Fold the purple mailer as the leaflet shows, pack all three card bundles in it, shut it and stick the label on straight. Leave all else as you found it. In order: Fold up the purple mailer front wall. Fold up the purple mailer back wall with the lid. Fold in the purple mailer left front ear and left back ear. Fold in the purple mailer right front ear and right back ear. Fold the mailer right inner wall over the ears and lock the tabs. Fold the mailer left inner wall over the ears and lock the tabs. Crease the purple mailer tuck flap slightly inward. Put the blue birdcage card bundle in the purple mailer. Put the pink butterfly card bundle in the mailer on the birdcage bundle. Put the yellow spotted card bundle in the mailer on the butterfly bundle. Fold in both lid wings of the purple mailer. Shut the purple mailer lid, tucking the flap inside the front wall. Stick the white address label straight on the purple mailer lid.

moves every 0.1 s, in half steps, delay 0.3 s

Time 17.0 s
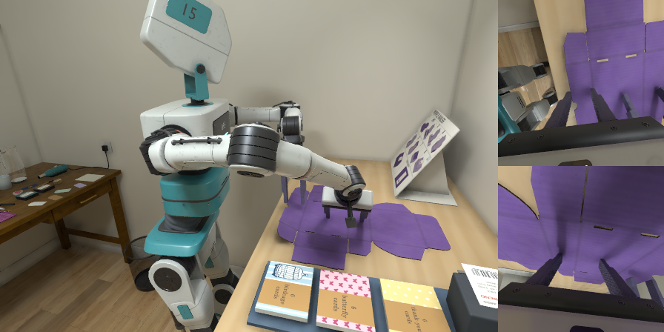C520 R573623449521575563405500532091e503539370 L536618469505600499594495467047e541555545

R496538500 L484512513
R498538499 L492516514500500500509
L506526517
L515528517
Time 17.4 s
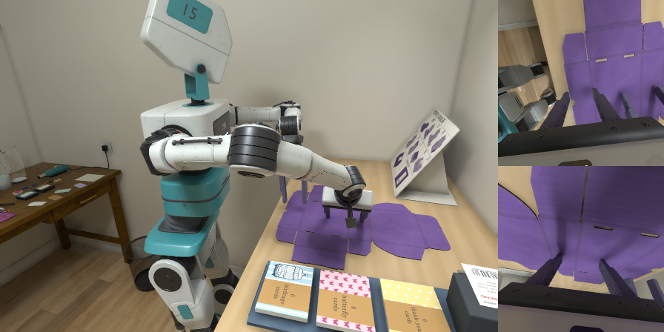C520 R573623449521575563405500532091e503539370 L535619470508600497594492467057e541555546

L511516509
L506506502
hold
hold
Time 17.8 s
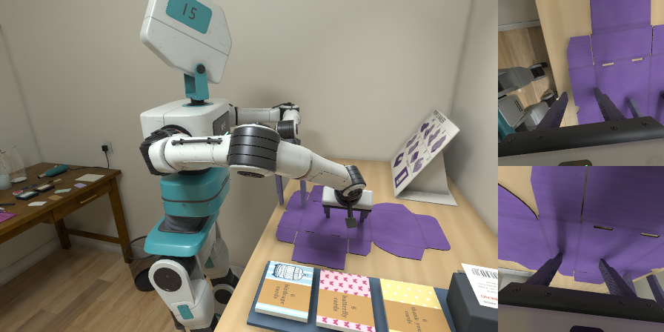C520 R573623449521575563405500532091e503539370 L534622473508600497594491467066e541558549

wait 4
L507504499
hold
L506504500
hold
hold
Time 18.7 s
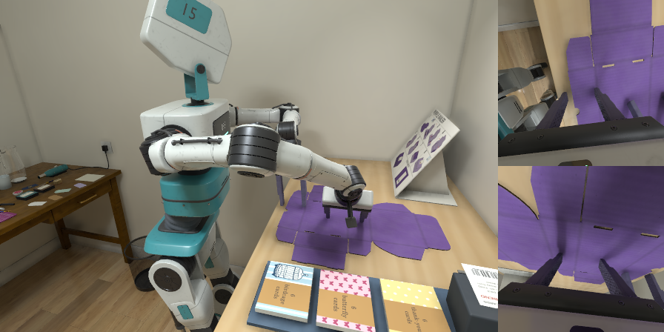C520 R573623449521575563405500532091e503539370 L535624473508600497594491467066e541558550

hold
L512504496
L520506493
L523506492
L522502494500500500496
L517492496
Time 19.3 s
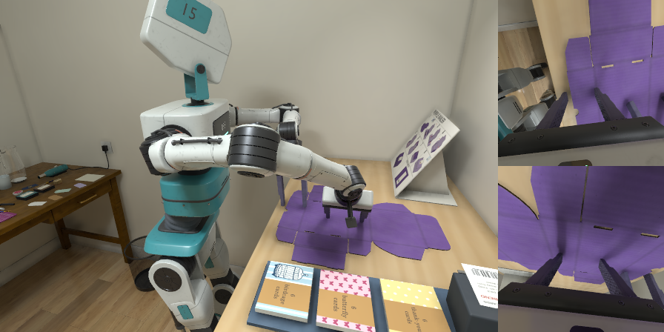C520 R573623449521575563405500532091e503539370 L536624473508600497594491467066e541558550

L517478496499500497482
L517466494
L528460490497498497491
L538462485
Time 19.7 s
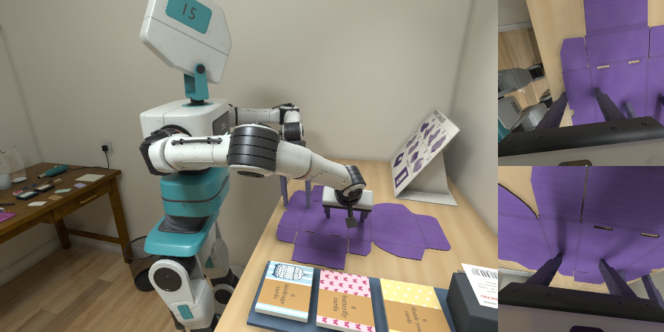C520 R573622449521575562405500532090e503539370 L538624472507600498594492467068e541558549

L551468482
L561478477
L565490477
L562502480499500497500
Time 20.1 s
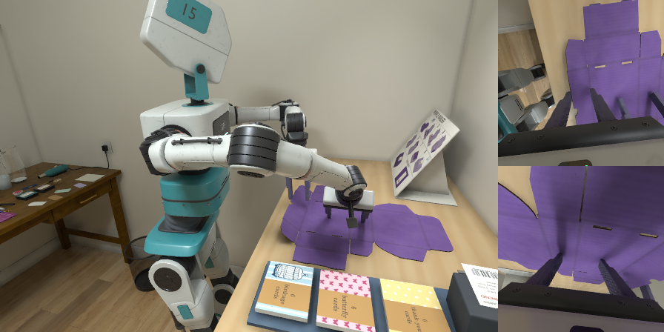C520 R574622449522575562405500532090e503540370 L541616472506600498594493467047e541554548

L557514482
L549524485
L541528489
L526522493
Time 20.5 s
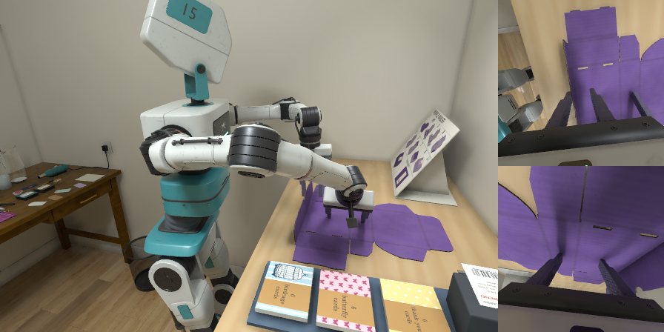C520 R574623449521575562405500532090e503539370 L552612468507600497594493467045e541552544

hold
hold
L504504502
L491494505
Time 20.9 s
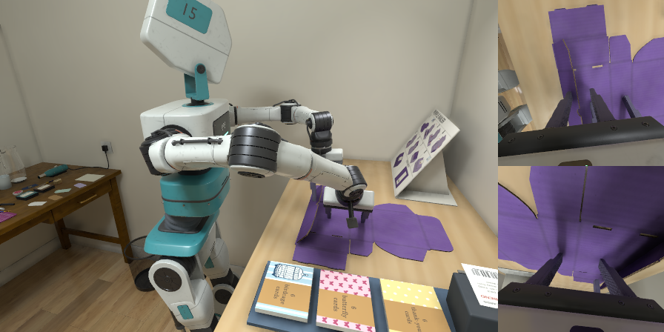C520 R574623449521575562405500532090e503539370 L559616465507600497594492467044e542554541

L477482510
L466472514
L462466515
L464466514
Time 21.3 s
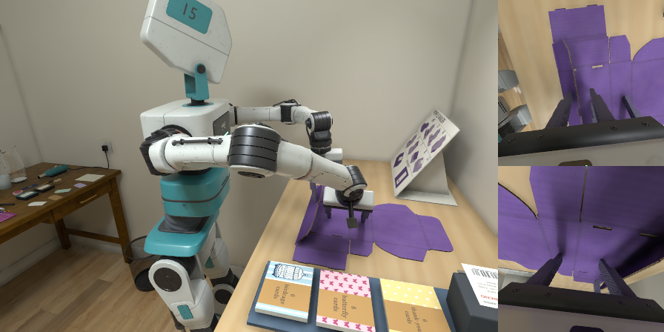C520 R574623449521575562405500532090e503539370 L558615465508600497594492467044e542553542

L471474512
L486486507
hold
hold
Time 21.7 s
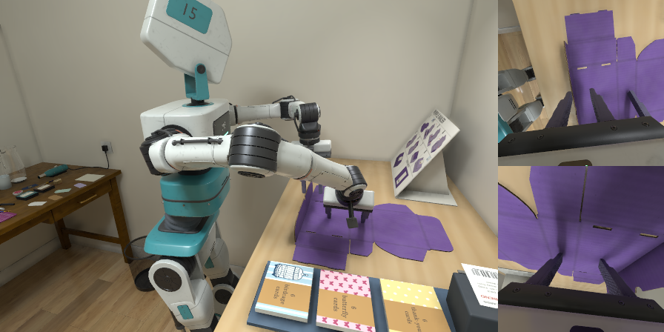C520 R574623449521575562405500532090e503539370 L549608468508600497594491467044e541550545

hold
L502502501
R488526497 L512498496500500500510
R484504485 L530490491
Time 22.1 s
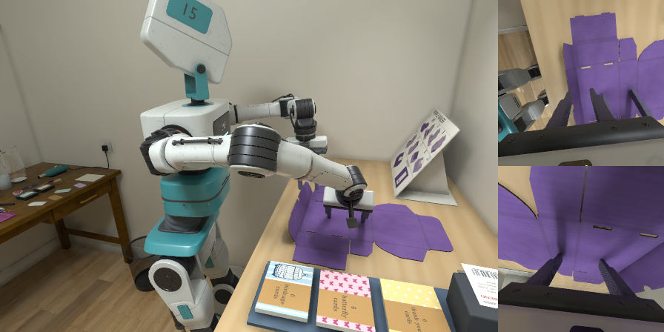C520 R574623449521575562405500532090e503539370 L547606469508600497594491467044e541549546

R482488471492492499497 L536490480494500504522
R486474464487484495500 L532498468483500510500
R494472467484478491492 L527510466473502513508
R499486471482474491500 L517520468468502515500
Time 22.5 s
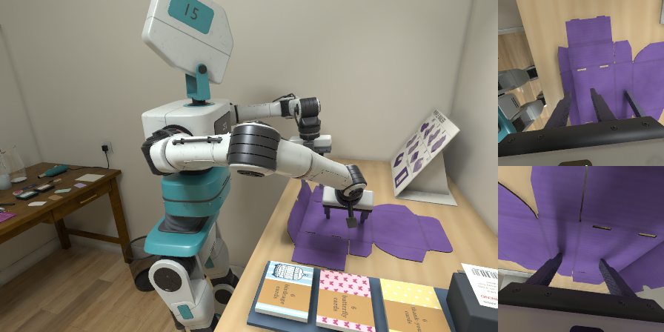C520 R572622447520576561405500531091e502539369 L551604468508600496594492467058e541548545

R501496472481470488496 L509524467467500517508
R499498471481470488500 L506526468467500517500
R499496471480472490496 L505526467467502517507
R501496472480472490500 L506526470468502515500
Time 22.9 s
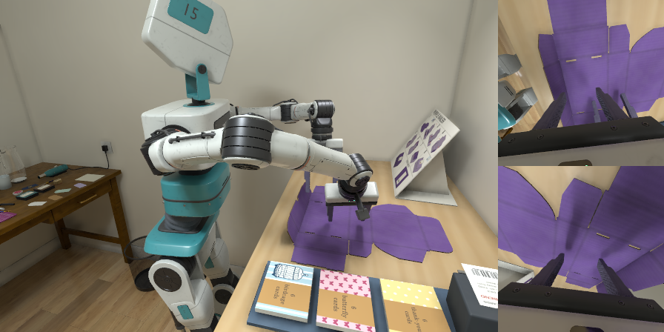C520 R571618439515582555401510513080e499535368 L556607461496597476595496468081e541554547

R502496473481470488496 L505534476474500511500
R501498472481470488500 L503544486484500507500
R499498470480472490497 L500548494494500504500
R501496470480472490500 L499546497497500501500
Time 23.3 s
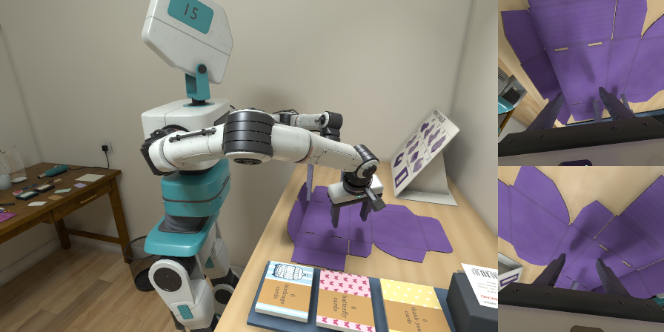C520 R571617433512588545402519489072e500533370 L557613454485588454594499467089e540566552

R501496470481472488496 L498540499
R501496472481472488500 L499534502
R501496470480470490496 L500530500
R505498472482470491500
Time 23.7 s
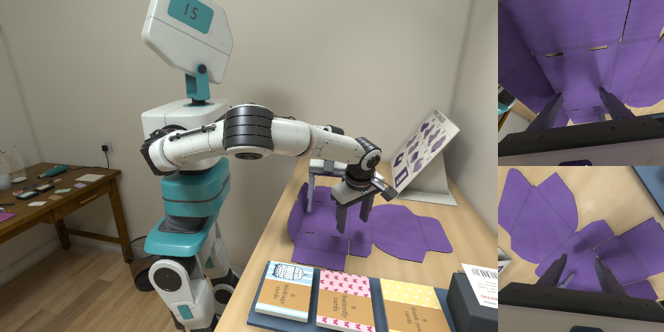C520 R571616427511593535410524464065e500531371 L558623452482585450594500467089e538573554

R506498470482472491497
R506498470481472488500e491502490
R506496470481472488496e492506488
R506496470480472490500
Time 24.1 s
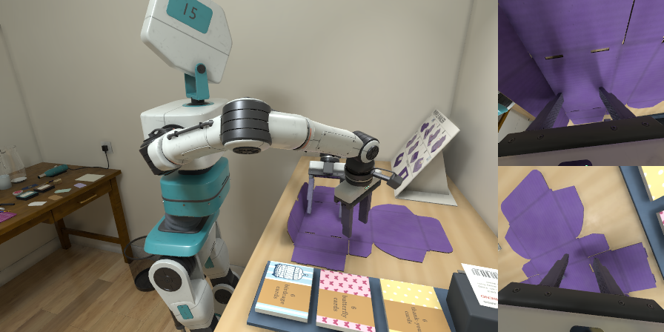C520 R571615421512596524422524442058e500528371 L558623452482584448594500467089e537574554

R506496470480472490496
R506498470482472491500
R506496470482472491496
R508496471481470488500
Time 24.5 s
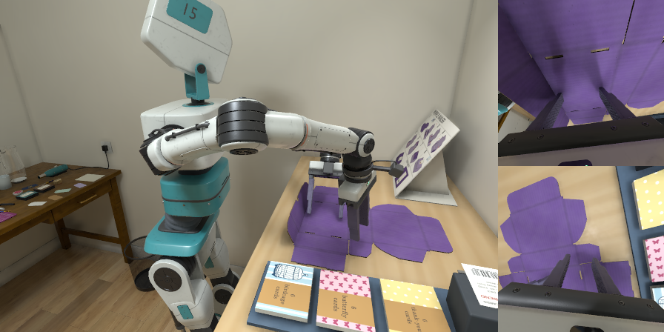C520 R572613414517598512440520423050e498528369 L558623452482584448594500467089e537574554

R509502473483474489500
R506512479486478492500e494512489
R505522487491486496500e498522488
R505534493496494498500
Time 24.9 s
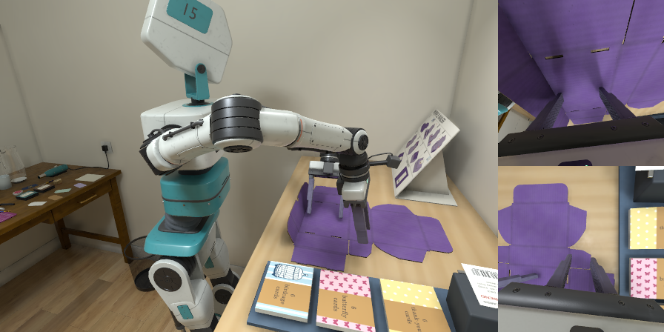C520 R573612408524597503460513409046e495527368 L558623452482584448594500467089e537574554

R503530497498498499497
R503516499500500500497
R503506499500500500497
hold
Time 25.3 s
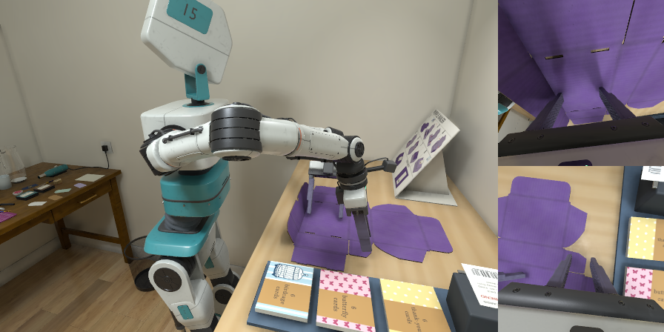C520 R573617405527596500469509405046e495530366 L558623452482584448594500467089e537575554

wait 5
R505504498
hold
hold
hold
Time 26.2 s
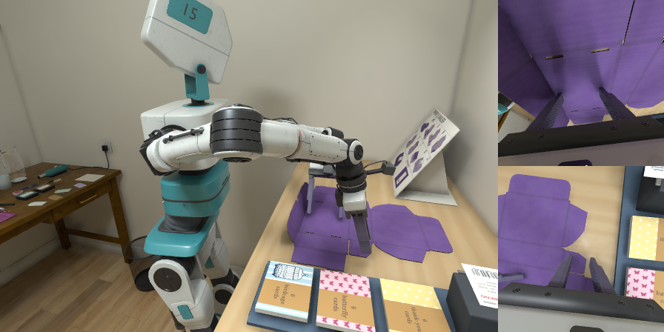C520 R573618405528596499469508405043e495531366 L558623452482584448594500467089e537575554

R503518497500502500500
R505530493
R506534496
R506530500
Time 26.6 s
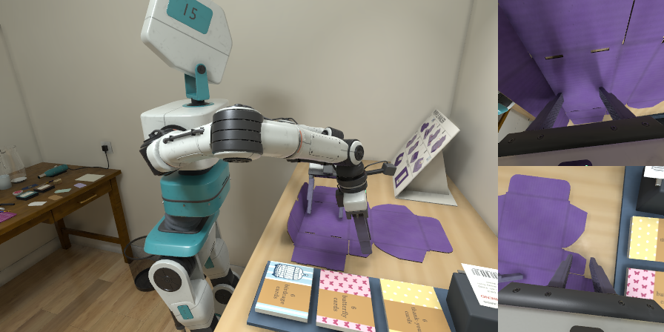C520 R574618405528596499469508405043e496531366 L558623452482584448594500467089e537575554

R507518509
R509510515
R511508522 L500530500
R512506524
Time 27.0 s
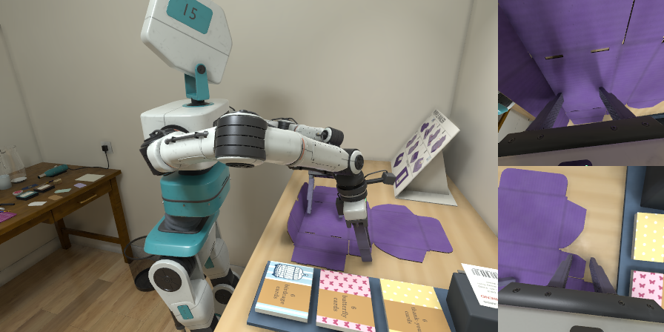C520 R574624405528596499468508406043e497533366 L558623452482584448594500467089e537575554

R508506516504500500500
hold
R507498514
R507490514
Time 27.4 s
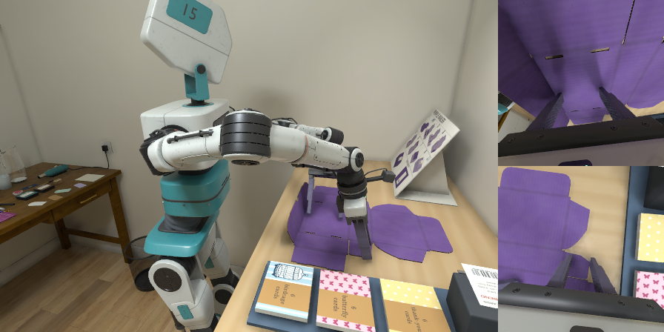C520 R575624407527596497467506406045e499533369 L558623452482584449594500467089e537575554

R507480516
R507478516
R508476518
R508474523
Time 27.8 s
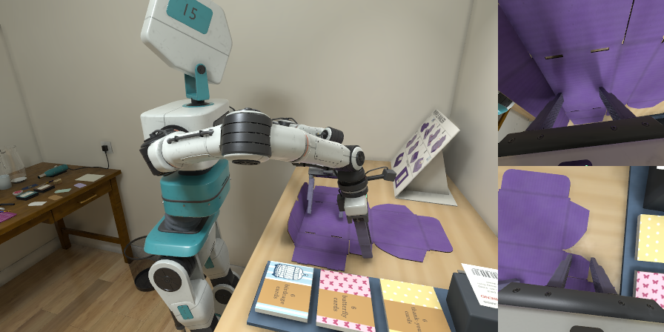C520 R575622407527596497467507406045e499533369 L558623453483584449595500468089e537574554

R511472526
R509476525
R502492505e493492495
R494508483e483500482
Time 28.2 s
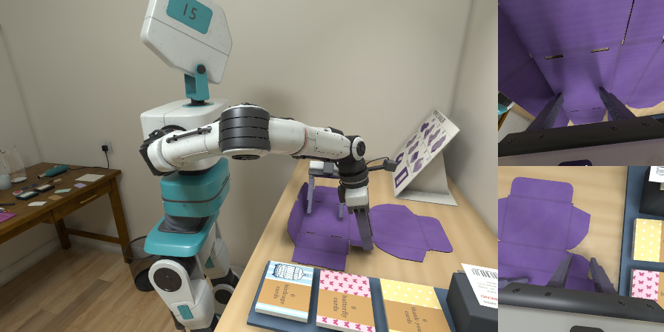C520 R576616409527596497467507406045e499531369 L558623453483584449595500468089e537574554

R491518470e481508477
R492524471
R497532486
R502538496
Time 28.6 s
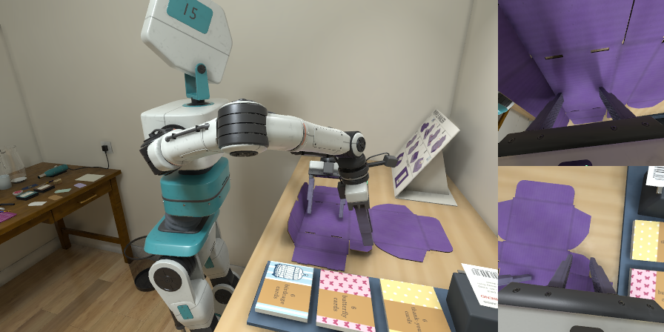C520 R575615409527596499468508406043e498529369 L558623453482584448595500468089e537574554

R506532502
R508520507
R508502516
R510488523
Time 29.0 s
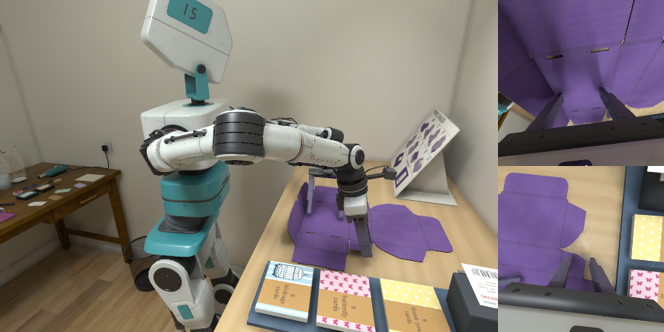C520 R574622405527596499468509406043e496532366 L558623453482584448595500468089e537574554

R512474524
R515464532502498501496
R516460541
R516462545
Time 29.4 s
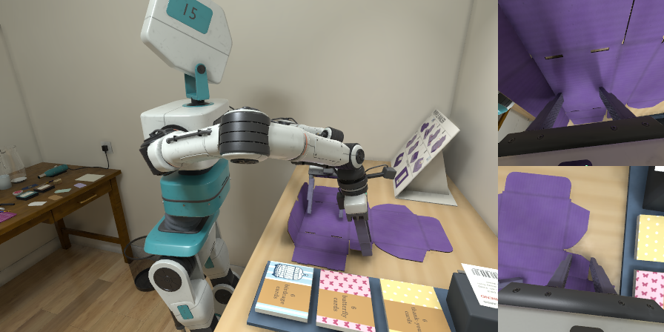C520 R575621408527596498467508406045e499532368 L558623453482584449595500468089e537574554

R517474544
R516482530500500500495
R513490522e513488522
R508500516497500501495
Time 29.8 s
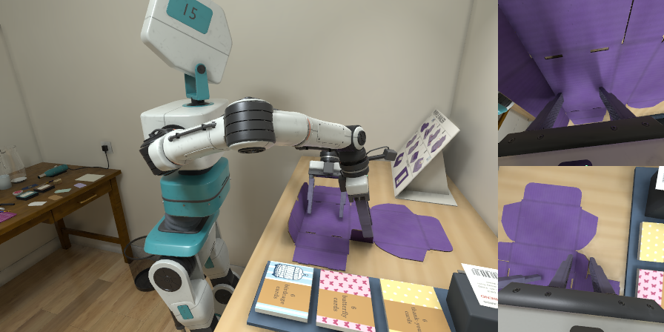C520 R578612416527596499468508406040e501529373 L558623453483584448595500468089e537574554

R503504497492502503500
R498506480488502504495
R499504482490502503500
R500504494497500501495
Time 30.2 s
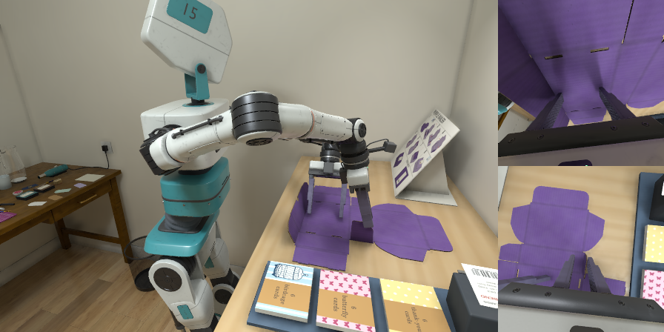C520 R580610420527596498468507406031e504527378 L558623453483584448595500468089e537574554

hold
R503504499499500502495
hold
R503504499500500500495
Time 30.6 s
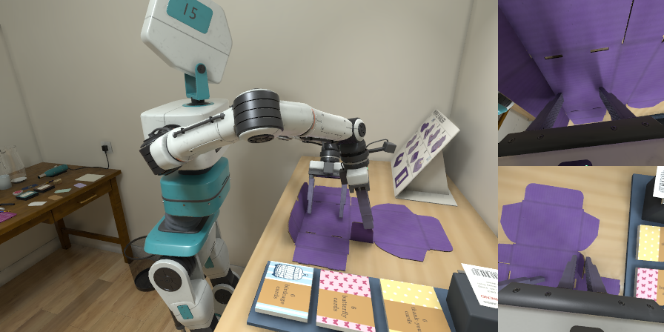C520 R579610418525596491466500406021e505526379 L558623453483584448595500468089e537574554

R503502499
R503502499502500501497
hold
R503504499500500500497
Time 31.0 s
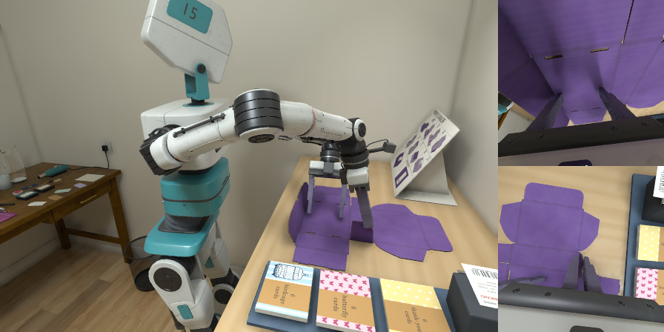C520 R579610418525596491467500406011e505526380 L558623453483584448595500468089e537574554

hold
R503504497
hold
hold
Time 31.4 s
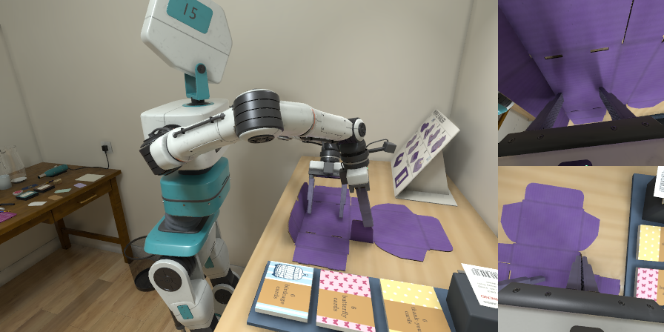C520 R579610418525597491467500406002e505526379 L558623453483584448595500468089e537574554

R488496502
R473488508499500497500
R461488512498500495500
R457492515498500495500
R455496516499500497500
R452504517498500499500
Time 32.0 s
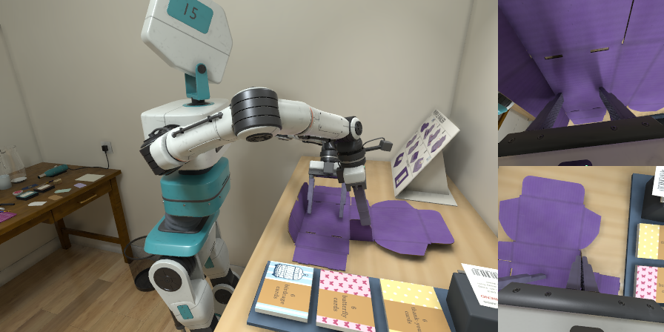C520 R576609419526596491467501406003e503524378 L558623453483584448595500468089e537574554

R452512517498500499500e489482500
R452518517500500500500
R455528516500500500500
R457534515499500502500
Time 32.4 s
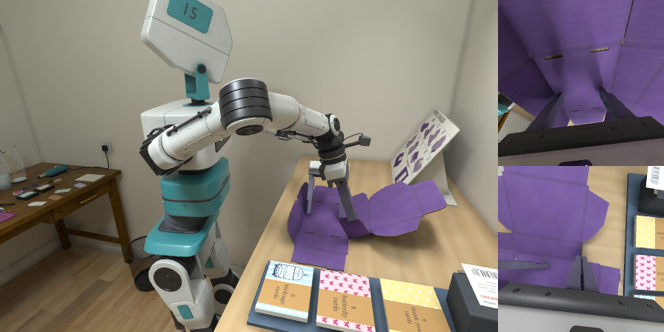C520 R567607422532594489467501406003e499520375 L558623453482584449594500467089e537574554

R462542513499500502500
R473548508500500500500
R485554505
R497556501
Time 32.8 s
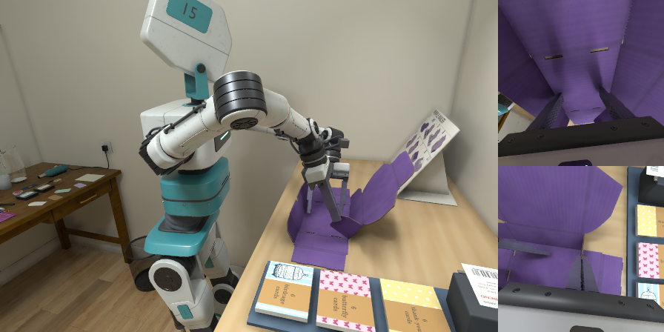C520 R559609425535593488467501406003e497518375 L558623453482584449594500467089e537574554

R506556496e519534501
R509552495502500505500e516544492
R509542495506500513500e513540490
R510532496507500520500
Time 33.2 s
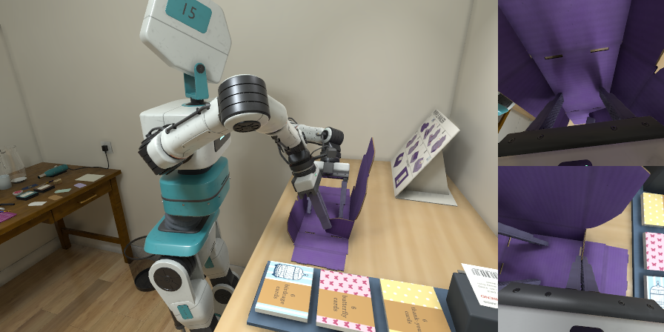C520 R553618427537592487467500406003e500520376 L558623453482584449594500467089e537574554

R511526494509500525500
R511526494510500528500
R511524494507500520500
hold
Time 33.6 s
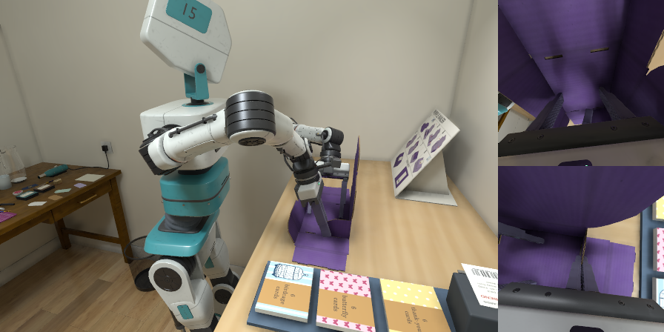C520 R553623427530595490467500406003e502526375 L558623452483584448595500467089e537574554

hold
R509528495 L504506512
R509532495 L509480525
L518448540503500499500
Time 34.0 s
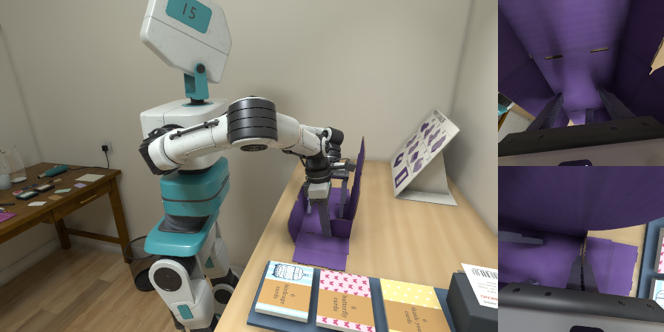C520 R554624427516598494467500406003e503529375 L558623452482584448595500467089e537574554

L525428551504500500503
L525428555506500500500
L525434562506498500514
L519456575507490503500
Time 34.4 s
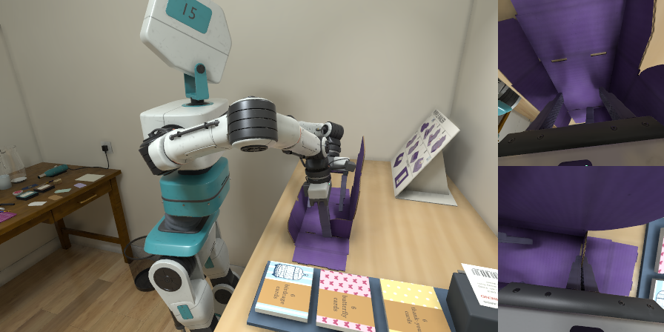C520 R554624427517598494467500406003e502529375 L559617458483585450594500467089e537571557

L512480587510482508514
L507496594511478511500
L504504592513476512509
L502508581511478511500
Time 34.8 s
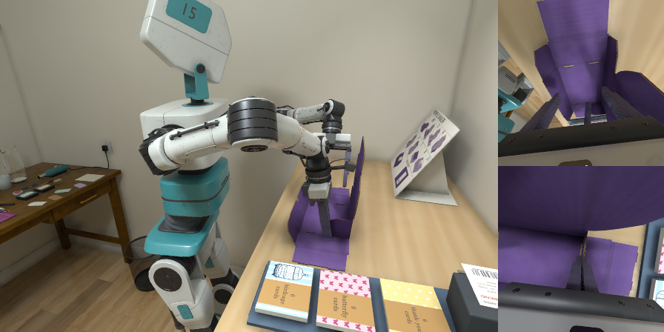C520 R554624427516598494467500406003e503529375 L563603472484587453596501471103e536563566

L503508562507484509500
L504508534506492507500
hold
hold
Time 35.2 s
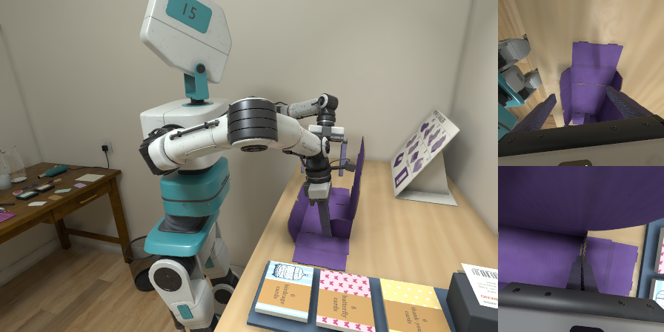C520 R554624427516599494467500406003e503529375 L563602490486589457599509486126e530562579

hold
hold
hold
R509532495 L507504499
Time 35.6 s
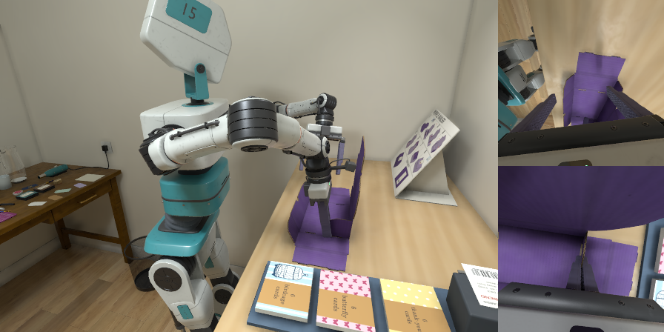C520 R554624427516599494467500406003e503529375 L563603497485590459599513492126e528562581

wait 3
L504528500500498500500e494502509
L503554499
L504562500
L508556497499500502500
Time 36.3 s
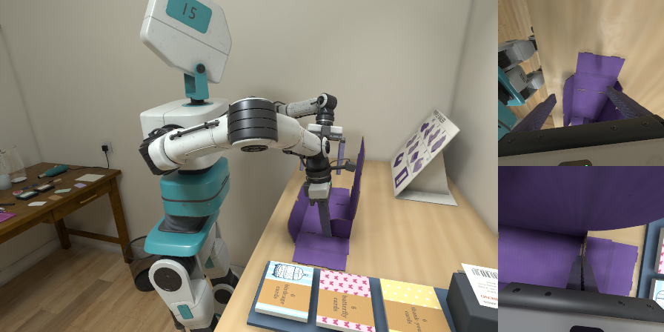C520 R554624427516599494467500406003e503529375 L563603497485590459599513492126e528562581

L517542494499498502500
L528528490499496502500
L543514485498496504500
L553508481498494506500
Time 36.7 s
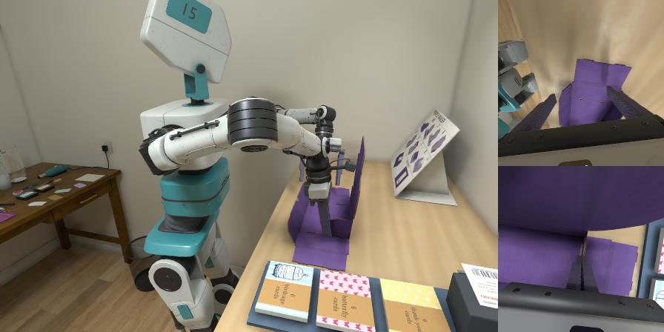C520 R554624427516599494467500406003e503529375 L563615497485590458599513493126e527565583

L555506477498494504500
L550506477499496502500
L534506479499502497500
L517504479496510494500
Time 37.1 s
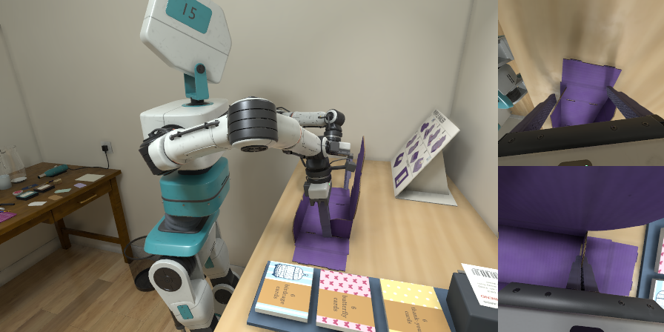C520 R554624427516599494467500406003e503529375 L572617494484589456599516496126e530567577

L504504474496518490500
L494504472496522488500
L484504481498522488500
L480504492500518489500
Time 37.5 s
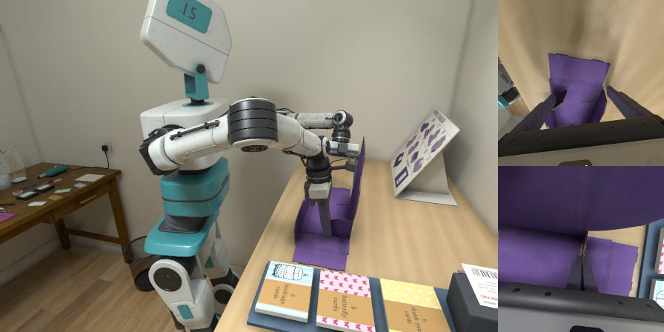C520 R554624427516599494467500406003e503529375 L577618489484588455599513491126e534567570

L475506498502516490500
L475506498502516490500
L486510492502512486500
L498510488502506486500
